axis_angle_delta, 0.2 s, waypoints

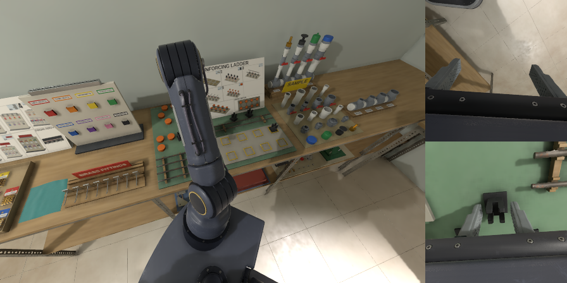R 287 -471 42, 0 0 -100, 75 66 0, 44. L 316 363 263, 0 0 -100, 0 100 0, 110. Base. Head -66 54. Camera 2 -67 745, 24 -53 -81, -91 -41 0

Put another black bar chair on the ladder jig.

right position: 0.0 0.1 -0.3; rotation: -0.43 -0.90 0.00 0.2
left position: -0.1 0.0 0.0; rotation: -0.02 -1.00 0.08 0.1
base: 0.0 0.0 0.1
